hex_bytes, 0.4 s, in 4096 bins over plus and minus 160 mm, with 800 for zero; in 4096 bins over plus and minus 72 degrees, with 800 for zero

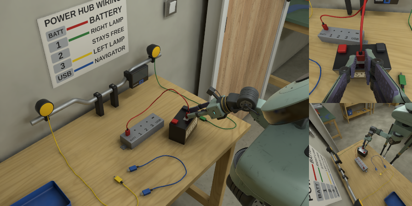R 160 851 995, -72 59 36, 49 7 87, 17. Camera 1823, 0 62 78, 100 0 0

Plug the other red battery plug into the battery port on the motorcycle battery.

85B7F879D8018437F6C64
